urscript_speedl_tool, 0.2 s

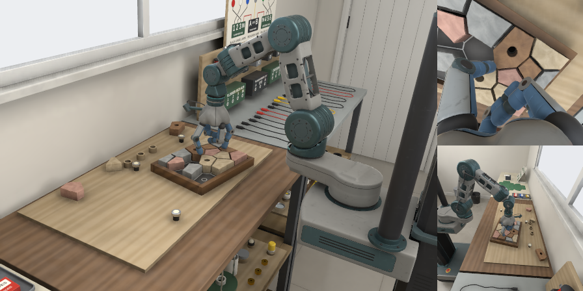R 17 642 1361, 0 100 0, 83 0 56, 79, tips 0 -49 157, -23 0 97, 0 49 158, 15 0 130. Base. Camera 719, 3 42 91, 100 -6 0

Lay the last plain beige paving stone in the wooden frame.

speedl(in_tool([0.000, 0.000, 0.000, 0.00, 0.00, 0.00]), a=5)
rq_move(134)
set_thumb([0.000, 0.000, 0.000])
set_index([0.000, 0.000, 0.000])
set_middle([0.000, 0.000, 0.000])
set_ring([0.000, 0.000, 0.000])
set_base([0.000, 0.000, 0.00])
